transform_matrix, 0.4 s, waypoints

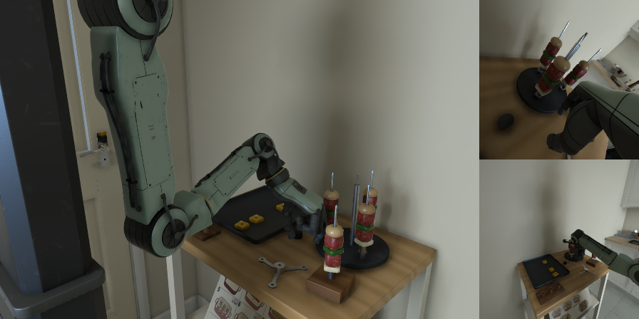R 502 -51 63, 0 0 -100, 44 -90 0, 29, tips 19 23 148, 19 90 150, 8 52 89, -14 49 79. Base. Camera -252 -614 584, 65 69 -32, 73 -69 -1
matrix: 0.899 0.438 0.001 0.502 0.438 -0.899 0.001 -0.051 0.001 -0.001 -1.000 0.063; gripper: 0.029; thumb: 0.019 0.023 0.148; index: 0.019 0.090 0.150; middle: 0.008 0.052 0.089; ring: -0.014 0.049 0.079
base: 0.000 0.000 0.000

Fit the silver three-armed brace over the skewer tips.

matrix: 0.899 0.438 0.001 0.502 0.438 -0.899 0.001 -0.051 0.002 -0.001 -1.000 0.063; thumb: 0.019 0.022 0.149; middle: 0.007 0.052 0.089
base: -0.054 0.000 0.001
